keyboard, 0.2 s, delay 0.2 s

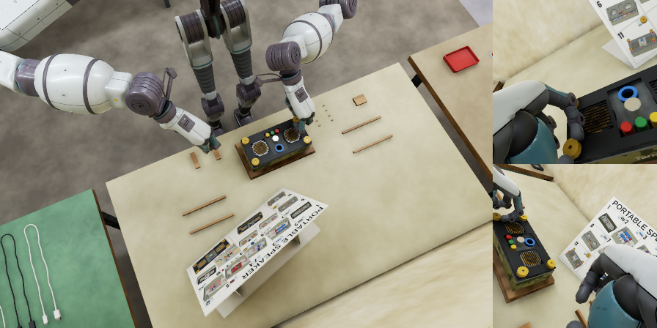R -153 993 395, 0 100 1, 85 0 -53, 15, tips 24 34 133, 26 83 135, 9 55 92. L 162 1110 522, 3 100 -1, -63 2 78, 1, tips 12 -42 133, 39 -72 135, 9 -55 90. Base. Camera 1185, -1 95 31, 100 1 0

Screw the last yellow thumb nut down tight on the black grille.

R> x1 L> z8 thumb 6 3 0 index -5 -5 0
